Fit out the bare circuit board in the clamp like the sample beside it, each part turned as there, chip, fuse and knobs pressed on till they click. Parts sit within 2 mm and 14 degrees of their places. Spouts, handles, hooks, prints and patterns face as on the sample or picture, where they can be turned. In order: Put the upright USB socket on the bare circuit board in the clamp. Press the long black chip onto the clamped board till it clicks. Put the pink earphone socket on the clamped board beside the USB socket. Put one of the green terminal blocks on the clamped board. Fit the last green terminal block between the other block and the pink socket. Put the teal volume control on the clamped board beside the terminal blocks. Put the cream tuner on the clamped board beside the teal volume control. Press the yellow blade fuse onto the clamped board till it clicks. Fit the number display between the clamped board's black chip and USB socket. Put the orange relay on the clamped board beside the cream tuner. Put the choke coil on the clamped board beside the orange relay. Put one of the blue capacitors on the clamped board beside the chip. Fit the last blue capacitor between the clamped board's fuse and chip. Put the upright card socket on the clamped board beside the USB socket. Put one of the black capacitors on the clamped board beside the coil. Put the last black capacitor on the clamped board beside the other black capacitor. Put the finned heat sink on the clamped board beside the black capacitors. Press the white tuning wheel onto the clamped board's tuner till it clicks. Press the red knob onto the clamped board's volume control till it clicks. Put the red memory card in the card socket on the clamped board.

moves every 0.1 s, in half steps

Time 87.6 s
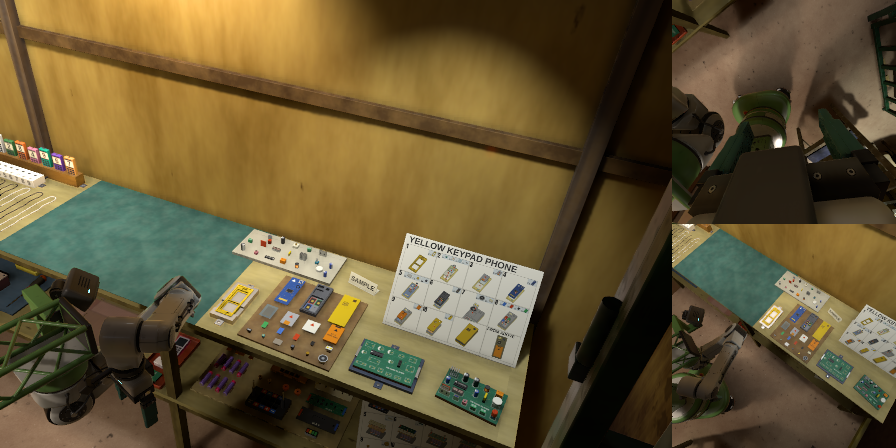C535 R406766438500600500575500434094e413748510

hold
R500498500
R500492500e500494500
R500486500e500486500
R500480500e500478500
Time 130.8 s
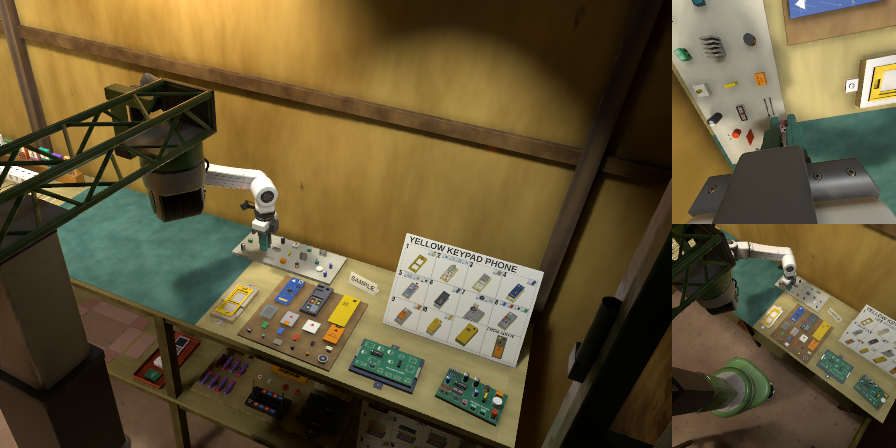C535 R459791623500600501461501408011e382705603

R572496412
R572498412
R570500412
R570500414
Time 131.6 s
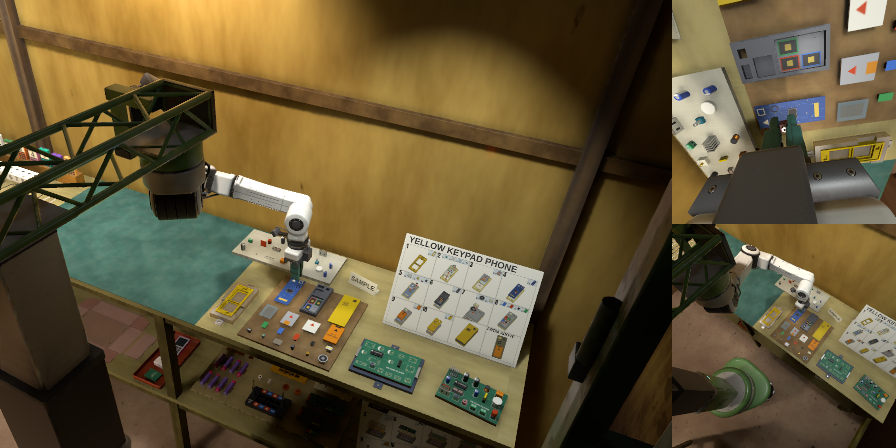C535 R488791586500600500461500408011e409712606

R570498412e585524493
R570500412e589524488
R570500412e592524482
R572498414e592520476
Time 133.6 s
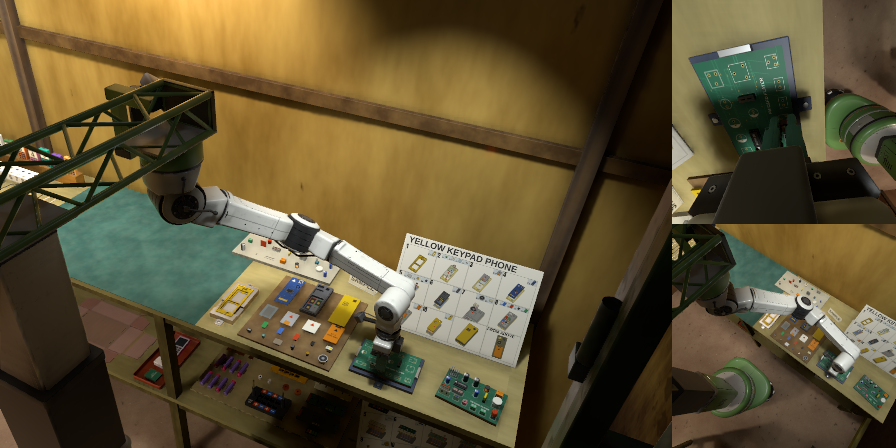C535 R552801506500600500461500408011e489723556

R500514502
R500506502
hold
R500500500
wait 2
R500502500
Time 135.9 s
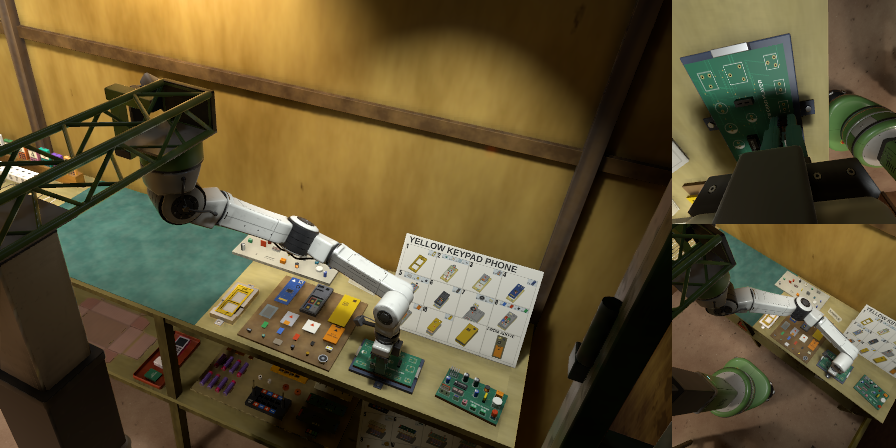C535 R552804506500600500461500408011e488725555

hold
R500500500500500500510
R500500500500500500504
hold
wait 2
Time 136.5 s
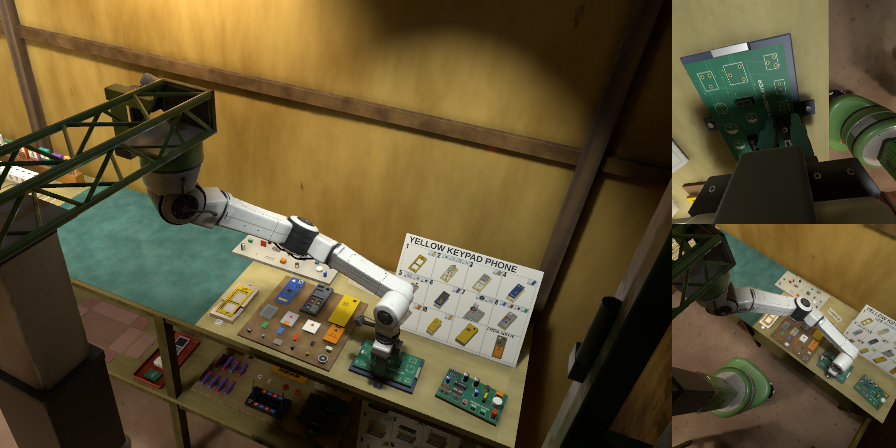C535 R552804506500600500461500408021e488725555

hold
hold
hold
hold
R498478500500498500500
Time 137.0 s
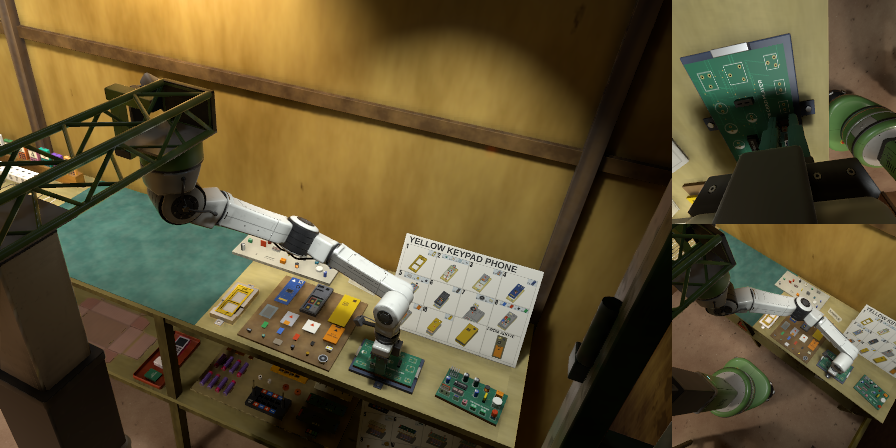C535 R552804506500600500461500408015e488725555

R495458506498492498512e502482524
R487444529498482496500e483484553
R473448556499472494500e460496573
R461464579497466492500e436508585
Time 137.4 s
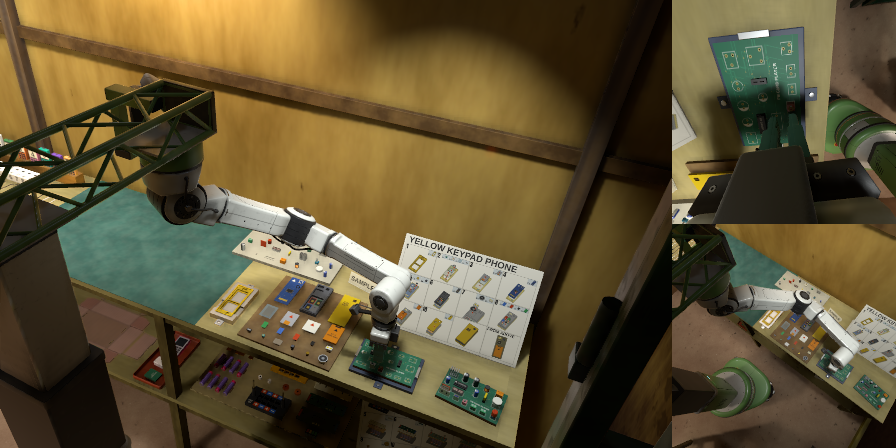C535 R550796510503600499469500405015e484722565

R452484590497462490500e420514585
R450498596499462490500
R449500598499462490500
R451500598501464490500
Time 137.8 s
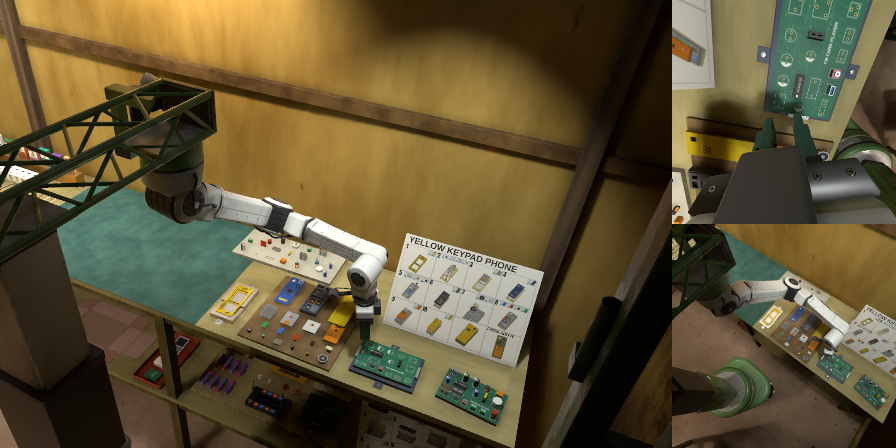C535 R539793532512599500499500400027e466726581

R453498600501464490500e409510554
R455500603503462490500e412506547
R457500605503462490500e412506539
R459500603503462490500e415506531
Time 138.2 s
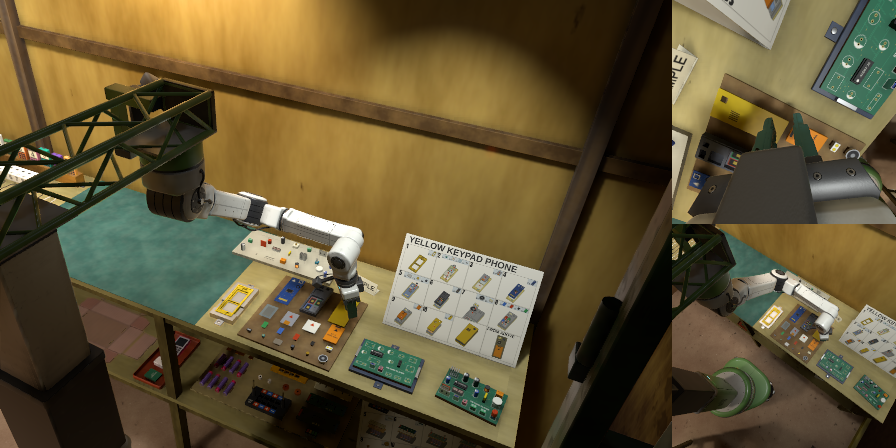C535 R530792554519598505526500403027e447728591

R461498605505462490500
R461498607505464492500
R463500607505464492500
R463500607507462491500
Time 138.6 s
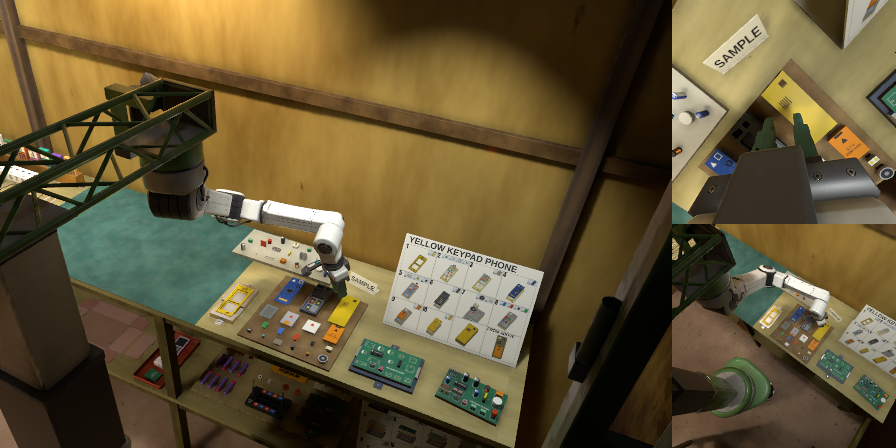C535 R523792573522597512548500412027e430729596

R461498607507462491500e439498511
R461498607507462493500e445494509
R460498609509462493500e451496506
R461498607509462493500e456498502
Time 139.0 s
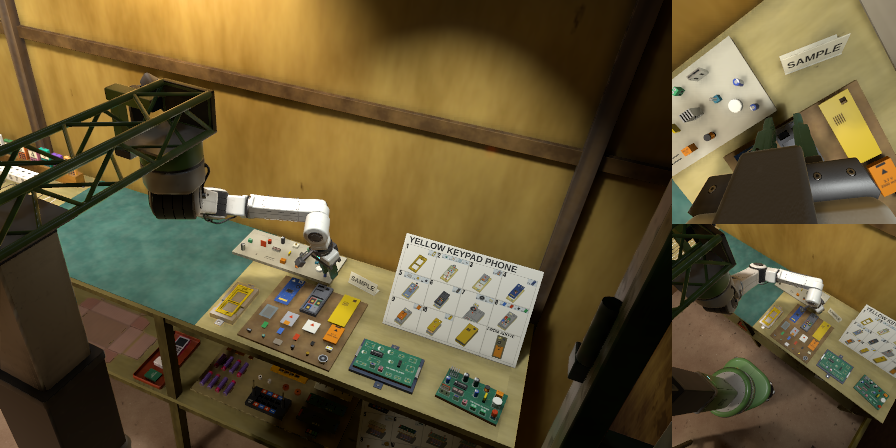C535 R514792599524594525573500431027e418729597

R458498609508464495500
R458498609508464495500
R458498609510462495500
R459498607510462495500e482496500
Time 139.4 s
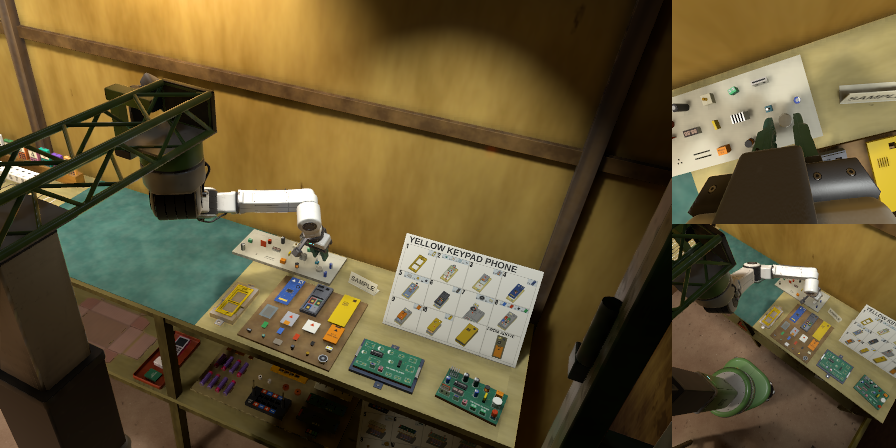C535 R505792622519591536588500453027e411729597

R459500605510464495500e490494503
R459510599510464497500e498498502
R465522585510468499500e506504499
R477532554508476499500e512510495
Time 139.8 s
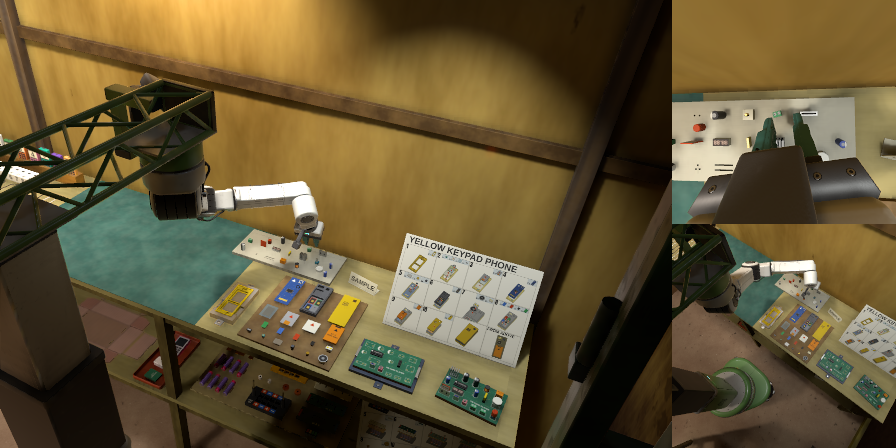C535 R498793640512588545597500475027e411728597

R488534527506484499500
R497526508
R500514500502498500500
R500506498
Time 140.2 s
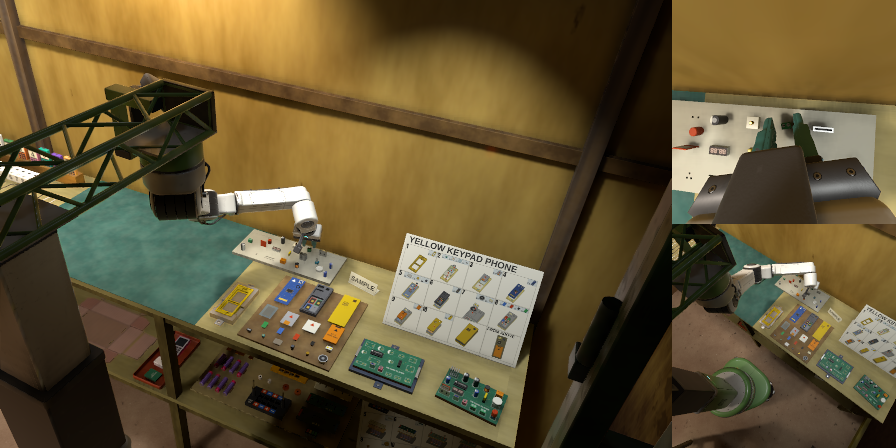C535 R496800646508587550599500485027e412731596

hold
hold
R500498500
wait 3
R500516500500498500500
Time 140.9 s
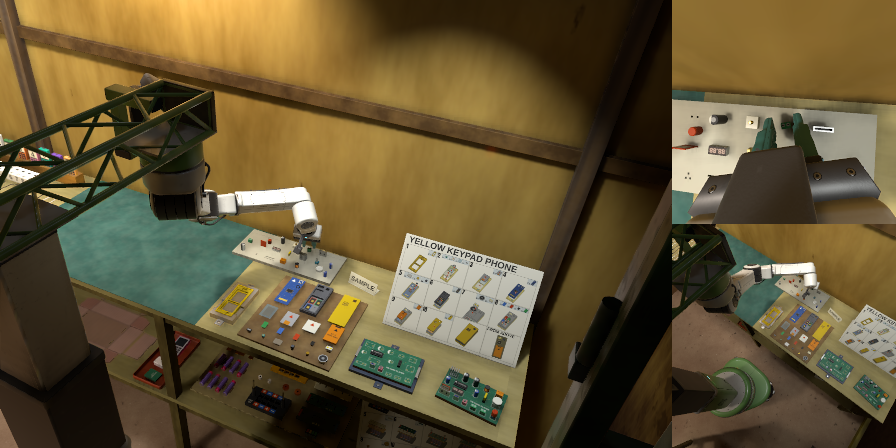C535 R496800646508586550599500485027e412731596

R500530498500496500500
R500528498
R500514498
R500504500
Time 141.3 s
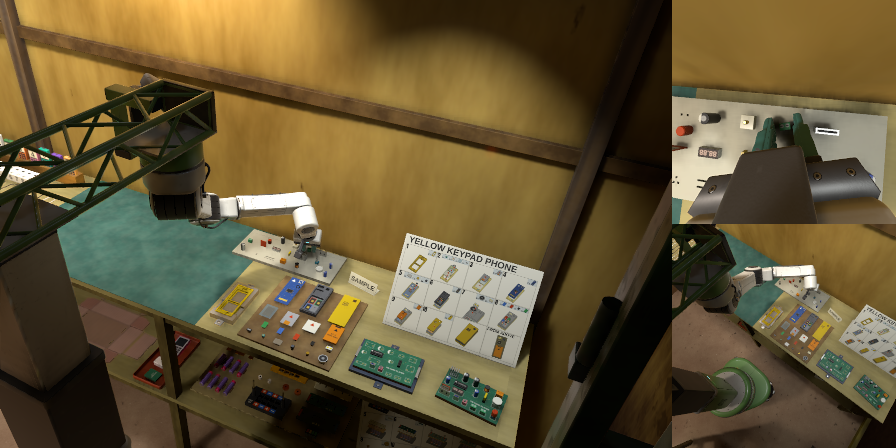C535 R496805646507586550599500486027e414733594

hold
hold
R500498500500500500484
hold
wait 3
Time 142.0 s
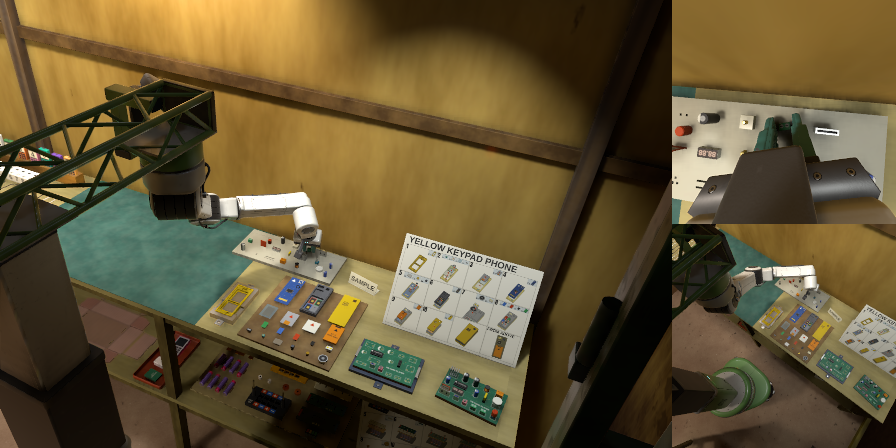C535 R496805646507587550599500486019e414733594

hold
R500500500500500500495
hold
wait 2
R500480498
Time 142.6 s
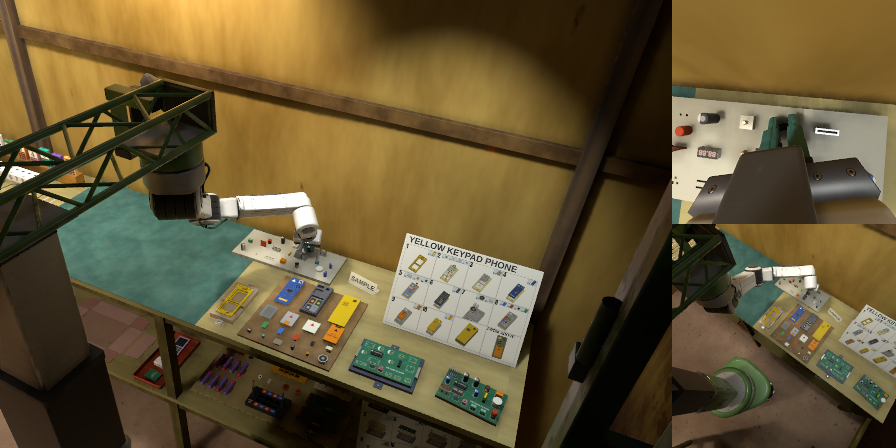C535 R496805646507587550599500486014e414733594

R501456494498500500500e491482513
R508434475492502501500e492474517
R518432449486504503500e499476516
R529450420484504503500e511490507
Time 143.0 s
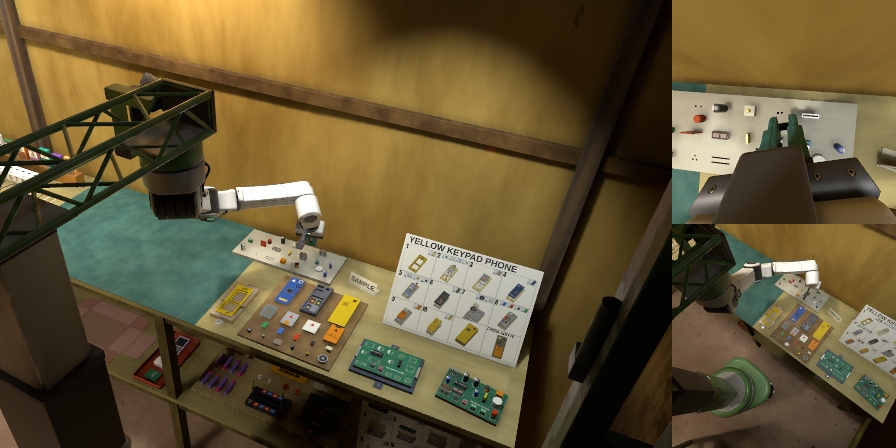C535 R498792639507590544599500484014e413729597

R537476401484504503500e522506498
R542494391486506503500e531514491
R542500389486506503500e535516489
R540500389488504503500e539516487
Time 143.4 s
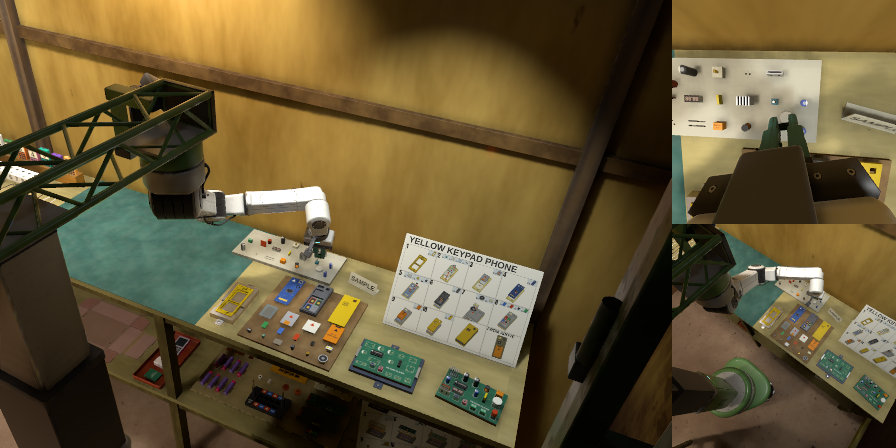C535 R506791616506594534598500481014e418731596

R540500389488504503500e544518484
R542502389490506501500e546518482
R542500391490506501500e548516480
R540500391492504501500e552516478
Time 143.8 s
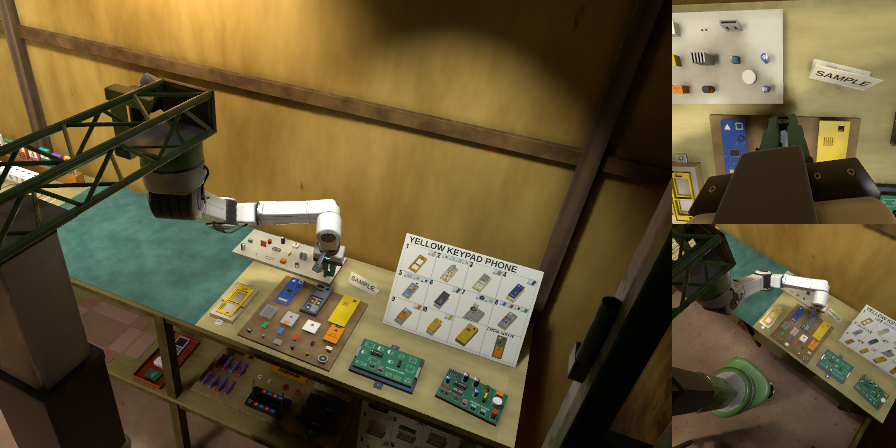C535 R515791593506596527597500477014e428734592

R540500391494504501500
R540502391496506502500
R542500391498506502500
R541498393500506500500e565508467
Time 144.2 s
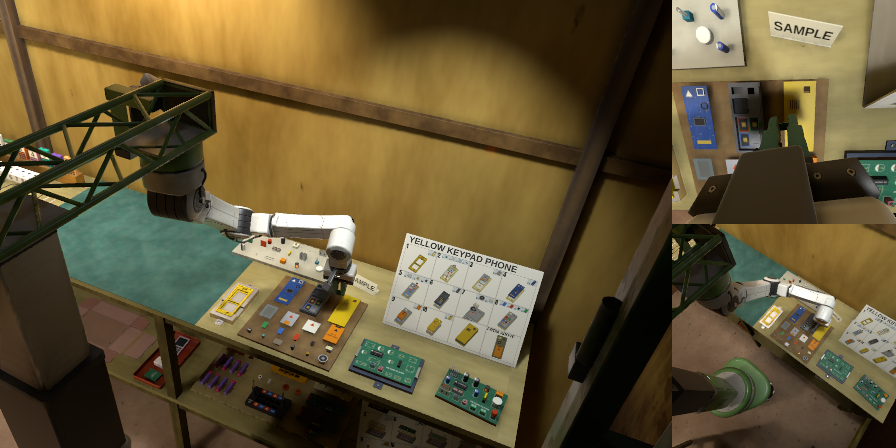C535 R523791570506597524596501474014e440738586

R541500393500506498500e567504466
R543500395502506498500
R547500398504504498500
R553498400506504497500
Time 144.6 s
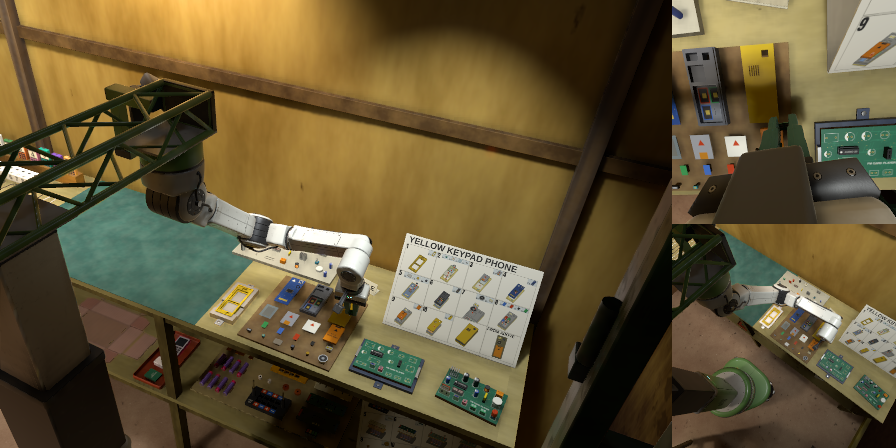C535 R532791551508596526596500470014e455739577

R557498403508506497500e583490445
R561498403508506497500e585482441
R564498407510506495500e584478433
R564498407512506495500e581478425
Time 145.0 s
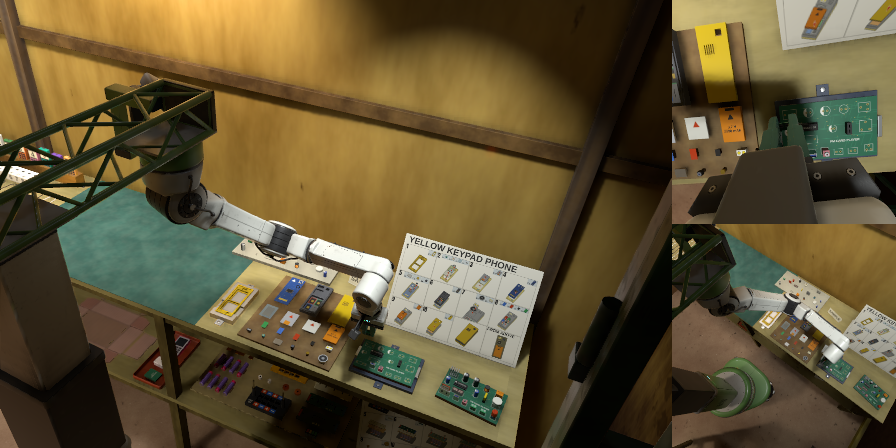C535 R546791528511594533594501466014e473735564

R564498407513506493500e577474416
R564498405513506493500e574470410
R564500409515506493500e567466401
R557518419515506493500e553474400
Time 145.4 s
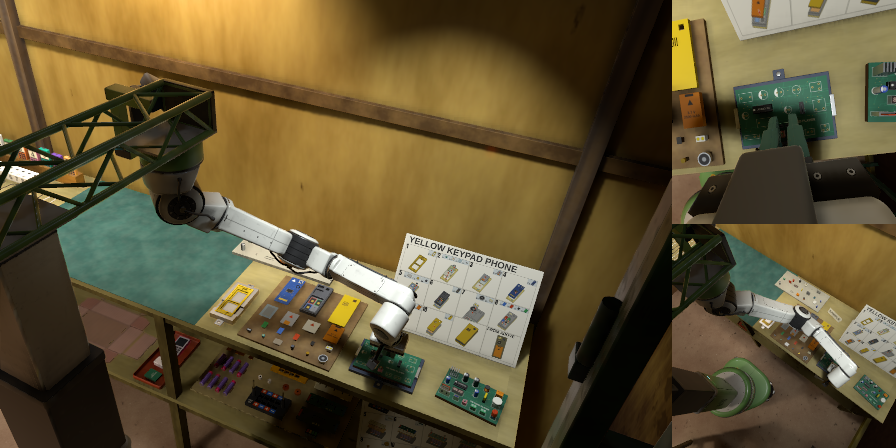C535 R559791509516589542593500463014e489729545

R546534434513504493500e538480405
R530542460508504495500
R514540483504502496500
R502530496502502498500
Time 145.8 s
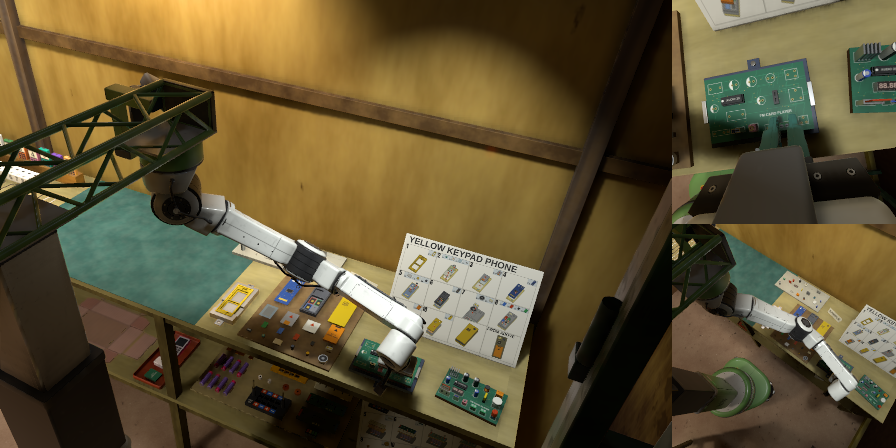C535 R564799501520586547592500461014e494727530

R500516500
R500506502
R500502502
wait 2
R500502500
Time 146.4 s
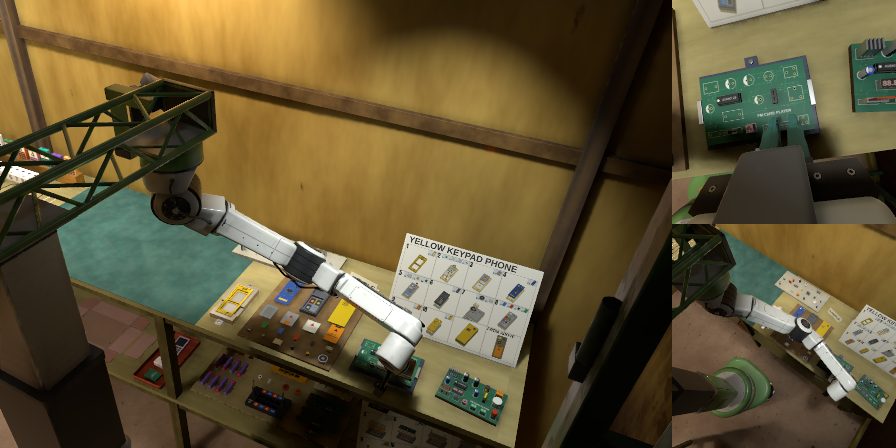C535 R564801501520586547592500460014e493727529

R500506500502500500500
R500510500
R500510500
hold
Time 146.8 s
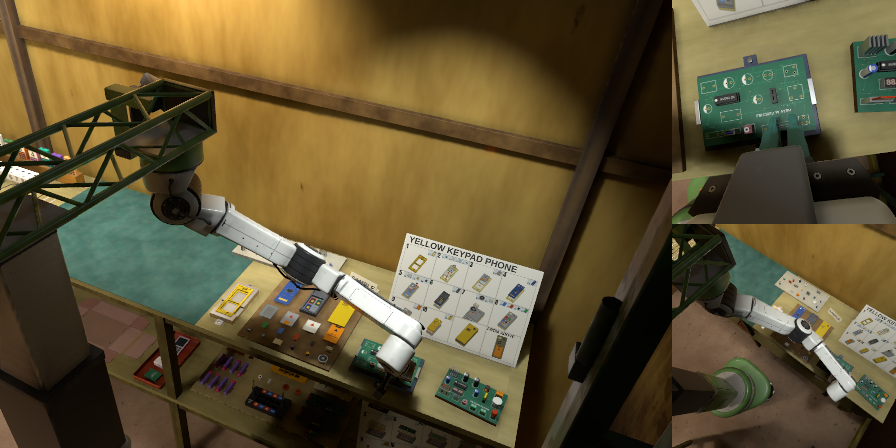C535 R564802501520586548592500460014e493728527

hold
R500500500500500500510
R500500500500500500504
hold
hold
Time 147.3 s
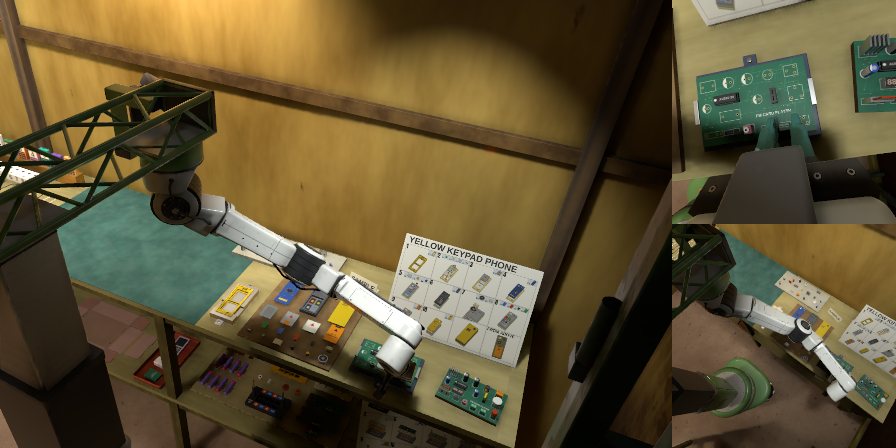C535 R564803501520586548592500461024e493728527

hold
hold
hold
hold
R498480502498498500500
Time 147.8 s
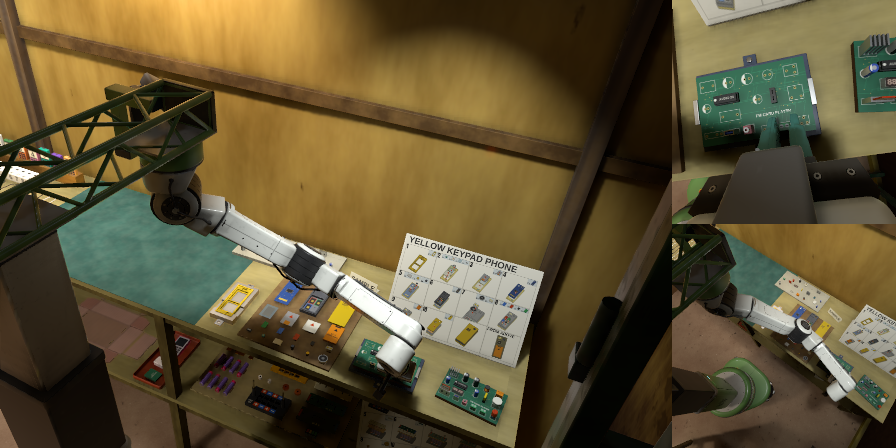C535 R564802501520586547592500461018e493728527

R494458505496494502504
R476448526490488503500
R455454550486482505500
R437472573481476506500e456526597
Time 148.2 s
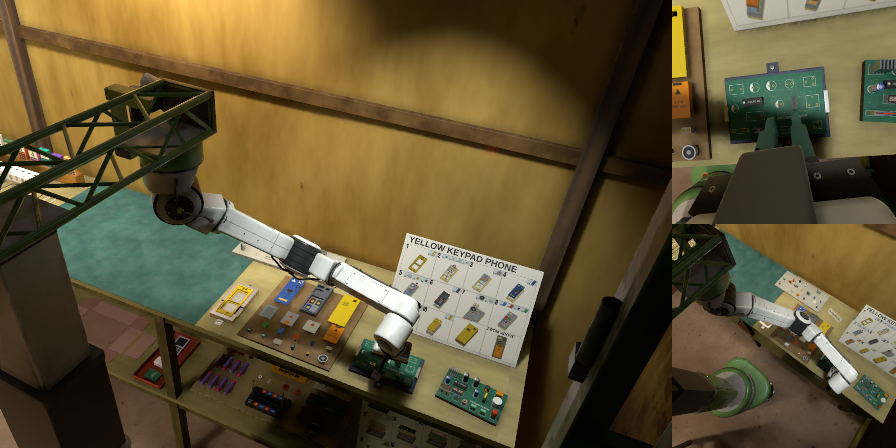C535 R558793508514590542595499470022e491729538

R429488580481474506500e442532595
R424500586482474504500e428540590
R424502586482474504500e419542581
R424502588484474505500e414540571
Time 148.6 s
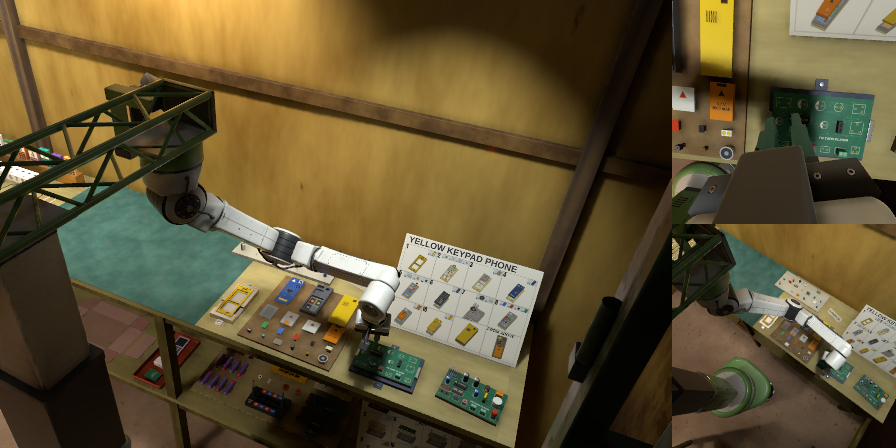C535 R545792524505595532599499486022e477737557

R424502586486474503500e410536563
R426502586486474501500e407534554
R426502588488476501500e406530546
R426502588490476501500e406526538
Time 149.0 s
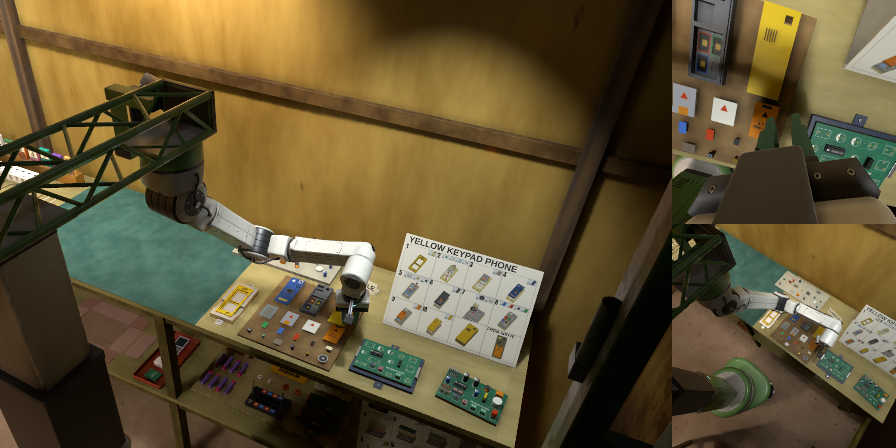C535 R527792544499598522600500506022e457744569

R428502586490474501500e407522532
R428500586490474499500e408520524
R428500586492476499500e410512524
R428500586494476499500e416492539
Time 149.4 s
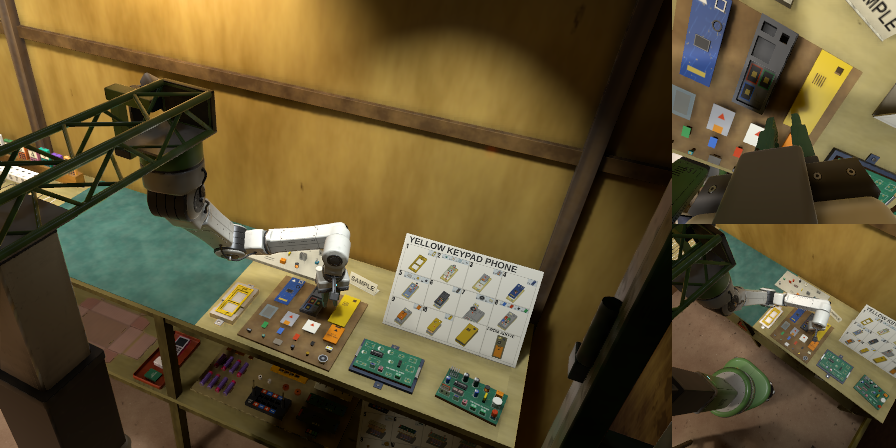C535 R512793562497599514597500524022e437748575

R430500588496474500500e423472556
R428500590496474500500e422474545
R428500588496474500500e420488523
R428498586496476500500e423496507
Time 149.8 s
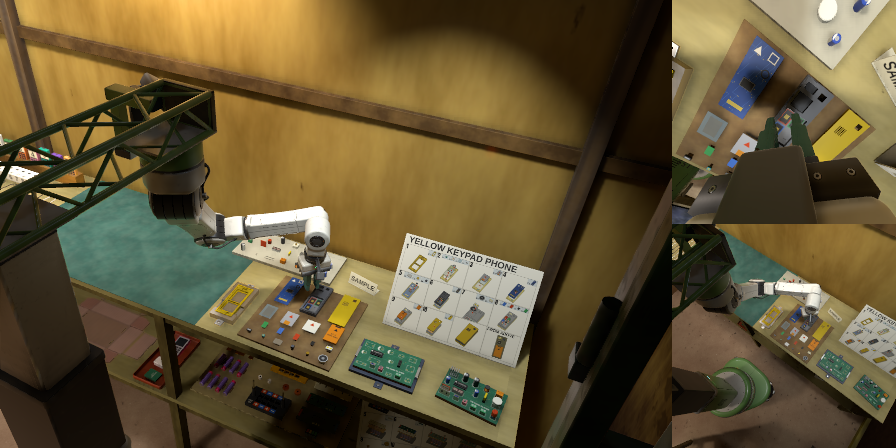C535 R497793581496599511591500542022e420744584

R428498588496476500500e427496504
R428500588498476500500e432492502
R430500588498474500500e438490501
R430500588498474500500e444490499
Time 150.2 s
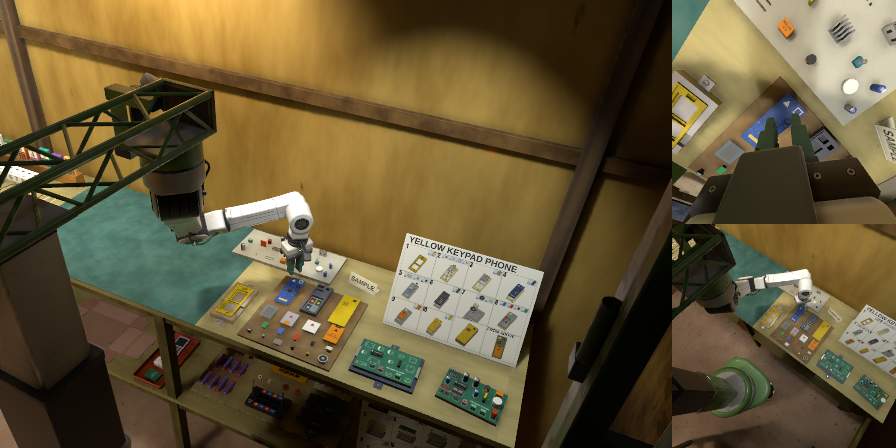C535 R483793600494600508582500557022e405743584

R430500588498476500500e448490500
R428498588500476498500e452488500
R428498588500476498500e458486500
R428498588498474498500e464486503
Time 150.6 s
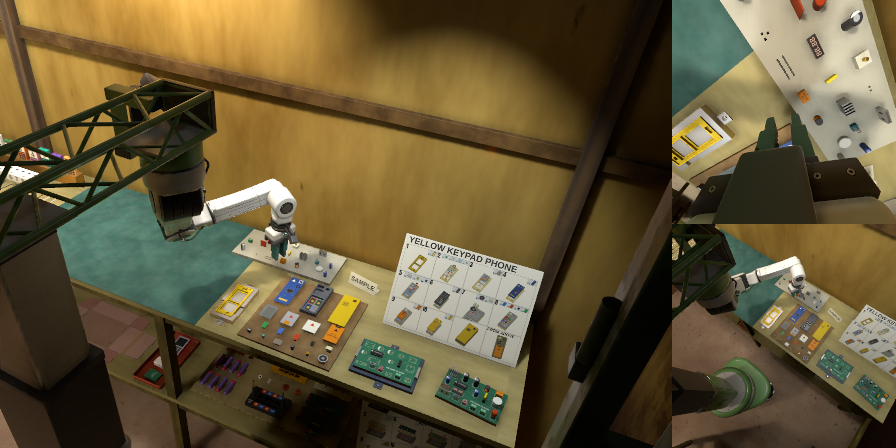C535 R468793619494600506571500571022e395740584

R430500588498474498500e471484506
R430500588498476498500e475484508
R430500588498476498500e481480510
R430500588498474496500e485480513
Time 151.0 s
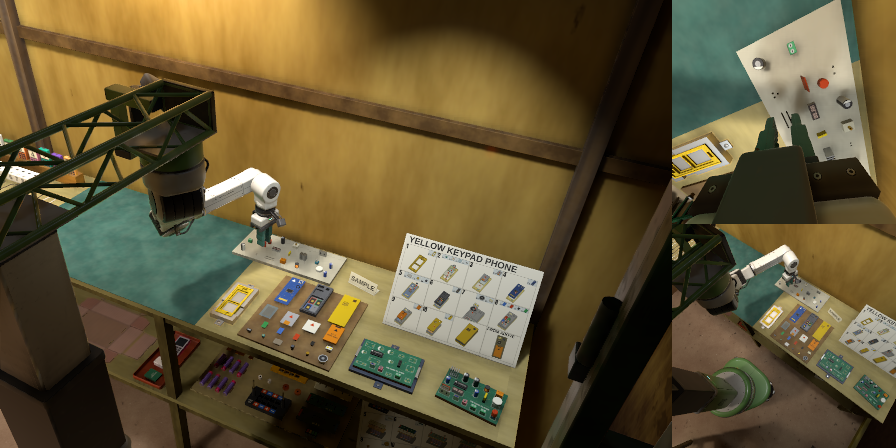C535 R453793637495600502556501583022e390737586

R432502586498476496500e489478513
R437512579498478496500e495482514
R448526568499480494500
R466536543498484496500
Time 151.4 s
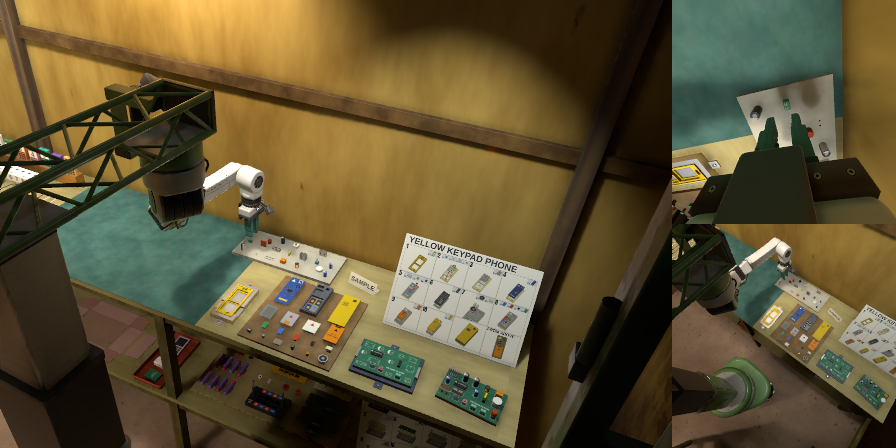C535 R441797653499600500542500591022e389733588

R484538521500488498500
R495528506
R500516500
hold
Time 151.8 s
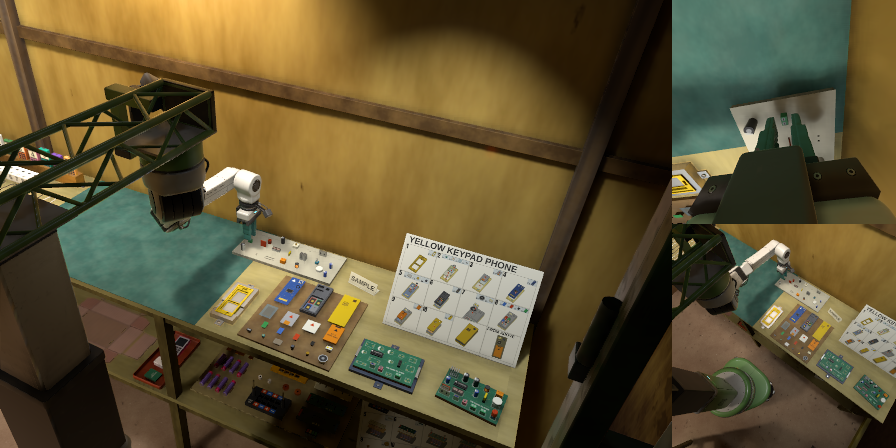C535 R440802655500600500539500592022e390734588

hold
hold
R500516500
R500530500
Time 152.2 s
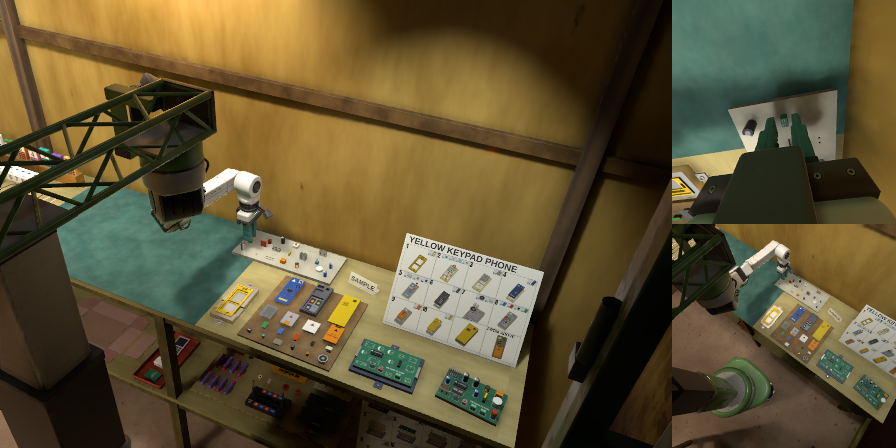C535 R440804654500600500539500592022e391734588

R500528500
R500512500
R500504500
hold
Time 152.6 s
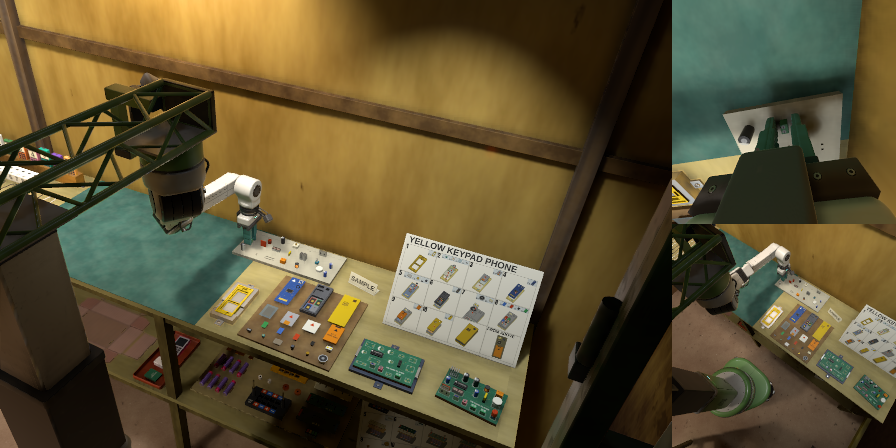C535 R440807655500600500539500592022e392735588

hold
R500498500500500500486
hold
hold
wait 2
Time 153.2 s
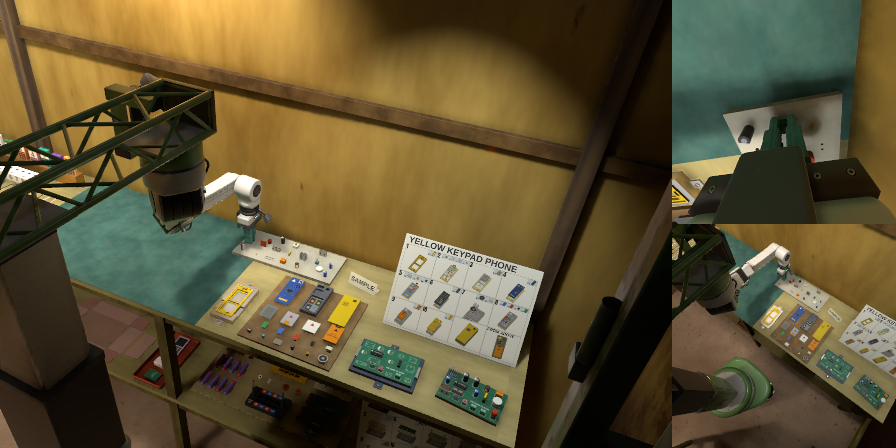C535 R440807655500600500539500592009e392735588

hold
R500500498500500500497
hold
hold
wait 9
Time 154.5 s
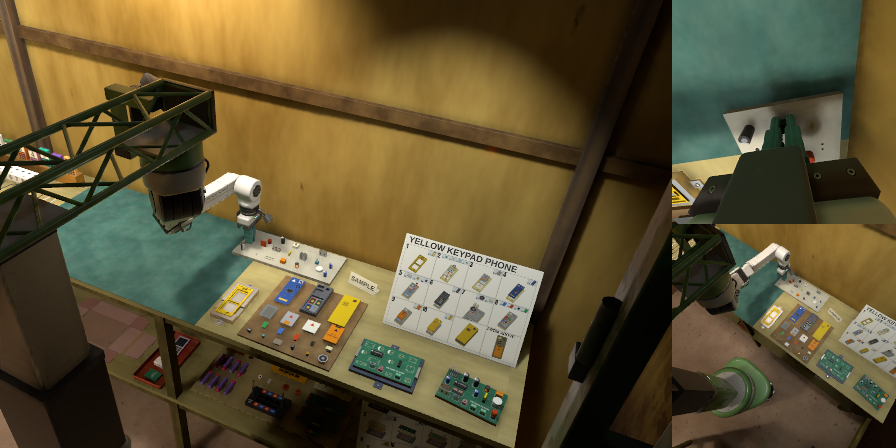C535 R440807654500600500539500592009e392736587

R500478500500504500500
R502454496500508500500
R511436487500520500500
R523432472500532500500
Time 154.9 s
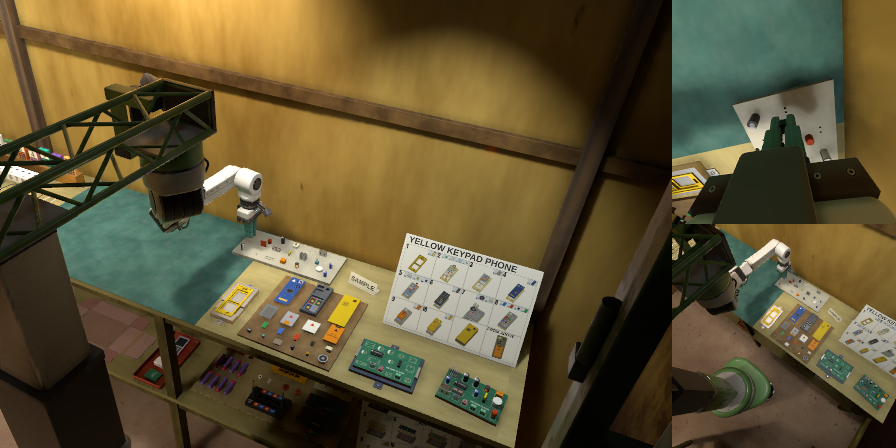C535 R441797653500600501548500587009e390734588

R538446453498540500500
R548468438498540500500
R554488430500540500500
R556496431500540500500e503512490
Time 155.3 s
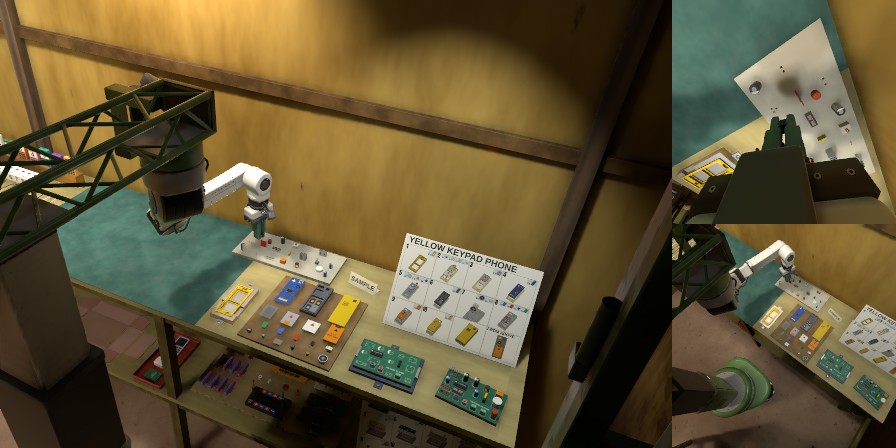C535 R450791642500600501569500572009e388736586

R554500430498540500500e506508497
R554500428498540500500e508508497
R557500427500540500500e512510497
R556500429500540500500e518508500
